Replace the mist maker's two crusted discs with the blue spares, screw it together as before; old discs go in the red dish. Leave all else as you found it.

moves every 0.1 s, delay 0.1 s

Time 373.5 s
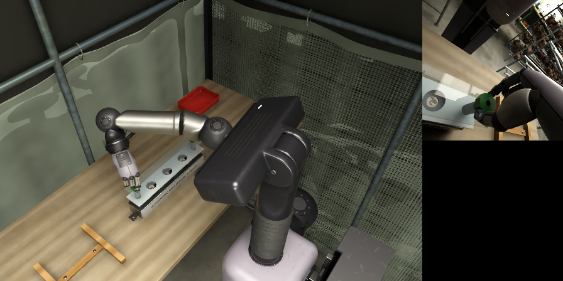C546 R442712416500600500544500410015t514521604i512558605m506538553r491536546e502673426

Rt500508498i501492498
R501498499501502500500t501500500i500501500
R501499499501516500500t500499500i500502500
R501499499500536501500t500498500i500503500
R501499499500554501500t500496500i500503500
R501498499499564501500t500492500i500507500m500499503r500499503
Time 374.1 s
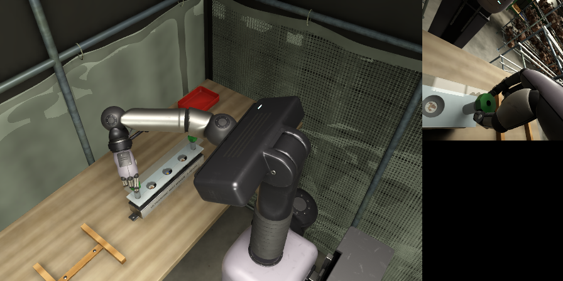C546 R442712416500600501522501403018t513519604i512561605m506538553r491536546e505672429

R501498499499568500500t500494500i501505500m500499506r500498505e558490525
R500498498499569501500m500498506r500498506
R500499498499569501500m500499506r500499505
R500499498499568502500r500500504
R500498497499567502500m500500503r500500503e535463492
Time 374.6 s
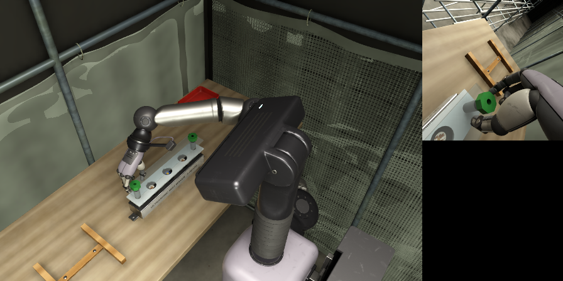C546 R443712416501600502433502426026t513513604i513566605m506536560r491534553e528667438

R499498497499565502500e522449478
R499498496498563502500
R499499497499561502500
R500498499499561501500
R501498500499564501500e471439420
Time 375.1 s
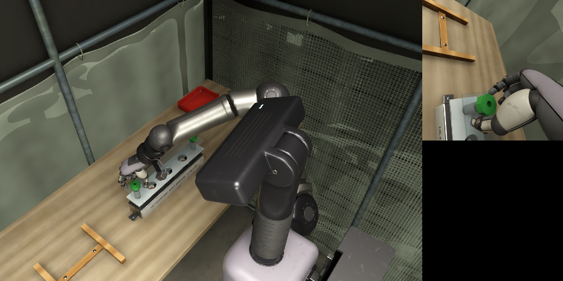C546 R442713415501600501400501506027t513512604i513567605m506536562r491534555e535645428

R501498502500567501500
R500498502500569502500e460472425
R499498501501570502500
R499499500501570502500e456500449
R499499499501569501500
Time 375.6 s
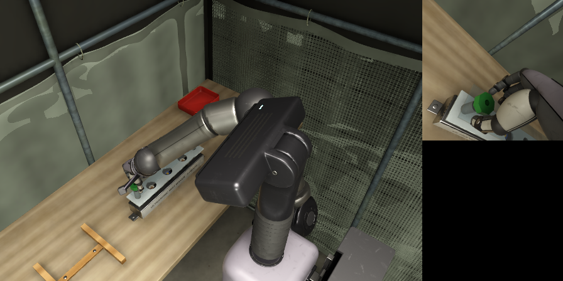C546 R443712416500600500447500585027t513512604i513567605m506536562r491534555e521627397

R500500498500569501500
R500500498500568500500e456525483
R500500497500568500500e459531501
R500500498500568500500e461535511
R501500499500568500500
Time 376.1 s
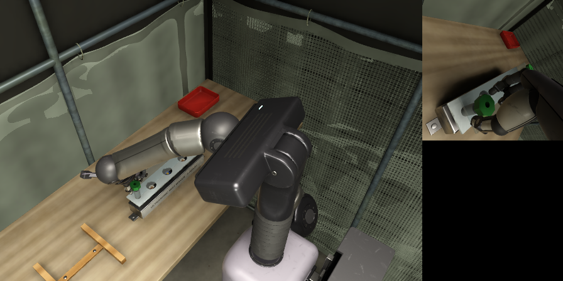C546 R442712416499600500541500591027t513512604i513567605m506536562r491534555e503634386

R501500499500564500500
R501500498500544499500
R501499498500524499500
hold
hold
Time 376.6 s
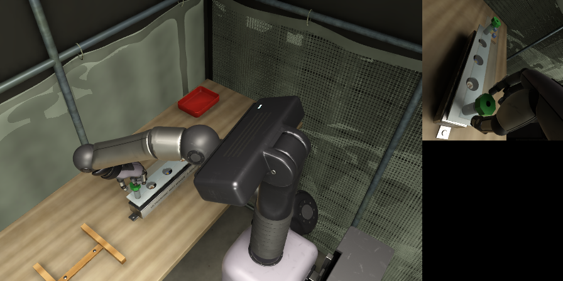C546 R442712416500600500589500545027t513512604i513567605m506536562r491534555e492646390

hold
Rt500501500i500499500
R500499500500498500500t500509500i500491500
R500500500500494500500t500512500i500488500e504497502
R500499500500476501500t500512500i500488500
R501499500500456500500t499506500i500491500e521475496
